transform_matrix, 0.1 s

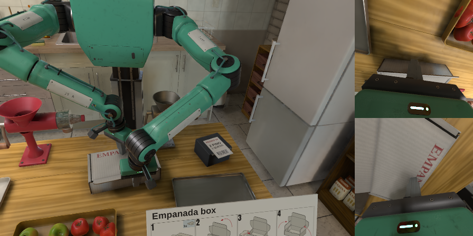R 468 52 79, -2 10 -100, -62 -78 -7, 0. L 620 119 76, -17 -13 -98, 26 -96 8, 0. Base. Camera 1143 191 717, -82 8 -57, 6 100 7
right matrix: 0.784 -0.620 -0.017 0.468 -0.616 -0.782 0.098 0.052 -0.074 -0.066 -0.995 0.079; gripper: 0.000
left matrix: 0.950 0.264 -0.166 0.620 0.245 -0.961 -0.127 0.119 -0.193 0.080 -0.978 0.076; gripper: 0.000
base: 0.000 0.000 0.000

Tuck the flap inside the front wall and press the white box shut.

right matrix: 0.778 -0.628 -0.027 0.465 -0.623 -0.777 0.090 0.051 -0.077 -0.053 -0.996 0.072
left matrix: 0.952 0.256 -0.166 0.628 0.238 -0.964 -0.118 0.121 -0.190 0.073 -0.979 0.097; gripper: 0.004
